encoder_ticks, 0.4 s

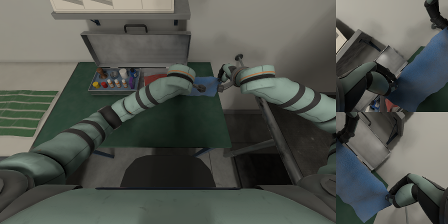R joints 42 67 -36 133 56 -93 95, 493 -231 174, 29 0 -96, 96 0 29, 0, tips 14 37 102, 14 49 105, 4 46 104. L joints 57 8 -46 108 44 -132 107, 495 -48 173, 29 -1 -96, -96 1 -29, 0, tips 14 -38 102, 19 -47 104, 3 -50 104. Torso joints 240. Base. Head 0 54. Camera 130 -2 547, 47 0 -88, 0 -100 0
2530,2816,1641,3561,2682,993,3133,0,14,37,102,14,49,105,4,46,104,2701,2139,1520,3274,2549,551,3269,0,14,-38,102,19,-47,104,3,-50,104,240,0,0,2048,2049,2667

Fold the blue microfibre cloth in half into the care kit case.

2529,2817,1643,3563,2676,996,3133,0,16,56,93,16,32,98,4,41,101,2704,2140,1522,3273,2547,552,3268,0,15,-56,93,17,-33,98,3,-43,101,240,0,0,2048,2049,2667
